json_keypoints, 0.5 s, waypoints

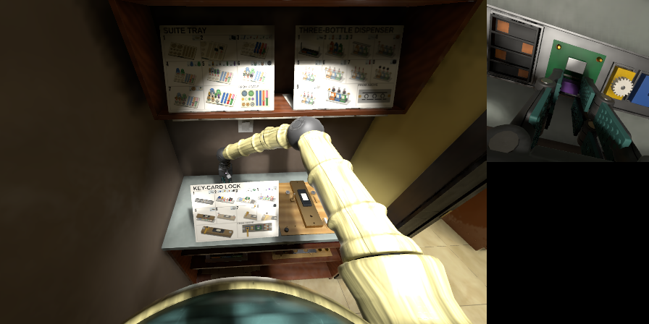R 847 69 55, 0 0 -100, 0 100 0, 23. Base. Camera 135 -5 843, 76 -3 -65, -5 -100 0
{"arm": {"points": [847.1, 69.5, 175.5, 847.3, 48.0, 55.5, 847.1, 90.8, 55.5]}, "base": [0.0, 0.0, 0.000]}

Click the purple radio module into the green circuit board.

{"arm": {"points": [847.2, 69.8, 165.9, 847.3, 52.6, 45.9, 847.2, 86.7, 45.9]}}
